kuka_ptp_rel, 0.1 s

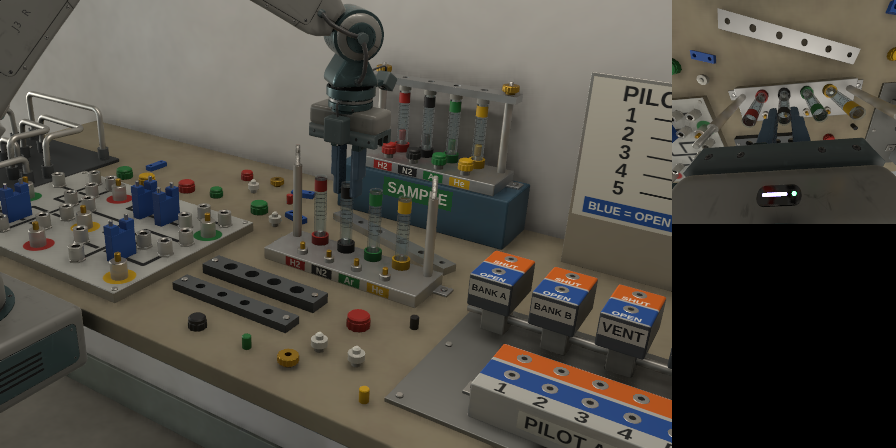R joints 21 33 -17 89 11 60 -41, 524 -302 975, 0 0 -100, 1 -100 0, 18. Torso joints 489. Base. Camera -357 -849 1369, 77 49 -40, 55 -83 3

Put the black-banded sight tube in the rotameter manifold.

PTP_REL {A1 0.16, A2 -0.09, A3 0.10, A4 0.18, A5 0.18, A6 -0.20, A7 -0.20}
GRIP(29.0)
